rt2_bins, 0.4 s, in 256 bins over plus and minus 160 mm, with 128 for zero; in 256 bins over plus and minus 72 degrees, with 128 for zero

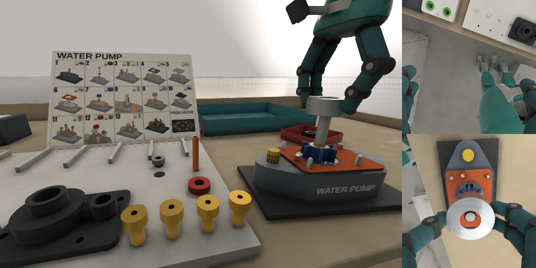R 328 -345 157, -1 0 -100, 92 -39 -1, 50, tips 0 -33 145, 12 34 147, -12 34 146. L 343 275 398, 0 0 -100, 0 -100 0, 126, tips 0 75 145, 12 -74 147, -12 -74 147. Base. Head -29 18. Camera 189 -45 189, 83 -45 -31, -48 -88 0

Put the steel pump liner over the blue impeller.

0 127 128 102 128 128 128 183 128 128 128 128 128 128 128 128 128 128 128 128 128 128 128 0 128 128 128 128 128 128 128 128 128 128 128 128 128 128
